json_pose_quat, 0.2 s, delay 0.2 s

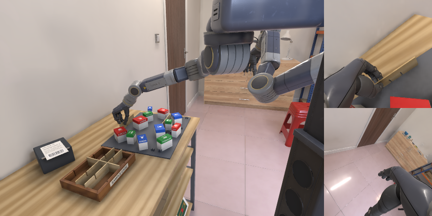R 533 -64 1058, 0 0 -100, 100 0 0, 96, tips 15 -12 123, 21 106 124, 4 106 125, -13 107 122, -28 104 102. L 454 636 822, 0 0 -100, -33 -95 0, 0, tips 15 -39 124, 24 -53 125, 6 -53 125, -10 -40 61, -21 -40 55. Base. Camera -450 377 1259, 93 4 -37, 2 -100 -5
{"right": {"position": [0.533, -0.064, 1.058], "rotation": [0.000, 0.707, 0.707, -0.002], "gripper": 0.096, "thumb": [0.015, -0.012, 0.123], "index": [0.021, 0.106, 0.124], "middle": [0.004, 0.106, 0.125], "ring": [-0.013, 0.107, 0.122], "little": [-0.028, 0.104, 0.102]}, "left": {"position": [0.454, 0.636, 0.822], "rotation": [0.001, -0.986, 0.166, 0.000], "gripper": 0.000, "thumb": [0.015, -0.039, 0.124], "index": [0.024, -0.053, 0.125], "middle": [0.006, -0.053, 0.125], "ring": [-0.010, -0.040, 0.061], "little": [-0.021, -0.040, 0.055]}, "base": [0.000, 0.000, 0.000]}

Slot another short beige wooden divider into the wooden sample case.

{"right": {"rotation": [0.000, 0.707, 0.707, -0.001]}, "left": {"position": [0.454, 0.637, 0.839], "thumb": [0.016, -0.049, 0.120], "index": [0.023, -0.048, 0.123], "middle": [0.005, -0.048, 0.123], "ring": [-0.010, -0.040, 0.058], "little": [-0.021, -0.041, 0.052]}}
